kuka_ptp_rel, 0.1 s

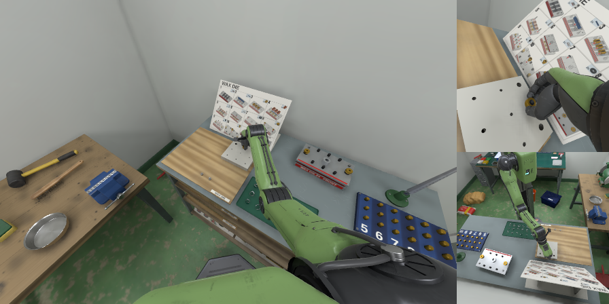R joints 34 3 70 -67 4, 672 -189 49, 0 0 -100, 100 -9 0, 17, tips 15 30 124, 25 62 125, 7 63 125, -10 40 61. Torso joints 775. Base. Camera 126 -12 675, 63 -10 -77, -15 -99 0

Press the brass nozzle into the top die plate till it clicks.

GRIP(2.7)
